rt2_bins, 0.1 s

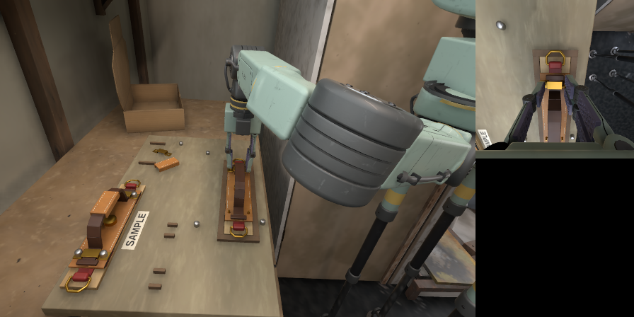R 551 -215 67, 0 0 -100, -98 18 0, 35. Base. Camera 684 340 436, -19 -82 -53, -98 19 6

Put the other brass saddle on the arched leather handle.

0 129 128 137 128 128 128 180 128 128 128
